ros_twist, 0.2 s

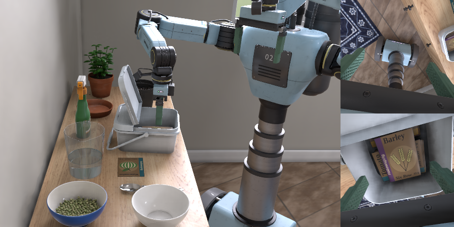R 427 -239 117, 0 -1 -100, -79 -61 1, 109. L 421 86 406, 0 0 -100, 0 -100 0, 110. Camera 1394 537 678, -73 -55 -41, -62 78 6

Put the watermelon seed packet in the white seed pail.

right_twist: {linear: {x: 0.171, y: 0.112, z: 0.098}, angular: {x: -0.11, y: 0.00, z: -1.21}}
right_gripper: {position: 0.109}
left_twist: {linear: {x: 0.000, y: 0.000, z: 0.000}, angular: {x: 0.00, y: 0.00, z: 0.00}}
left_gripper: {position: 0.110}
